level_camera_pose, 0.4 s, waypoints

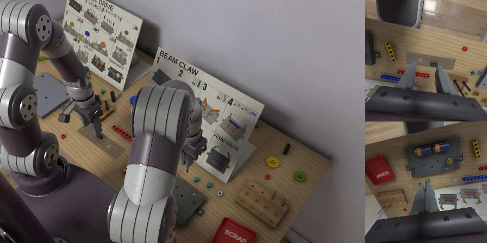R 17 845 540, 1 100 0, -77 1 64, 5. L -293 897 706, 0 100 -1, -77 0 64, 45. Base. Camera 1029, 0 78 63, 100 0 0
R504711385501600500423501564005 L427724426500600499423500564045 B500500500

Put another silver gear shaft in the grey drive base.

R488725386500600500423500564000 L427724426500600499423501564045
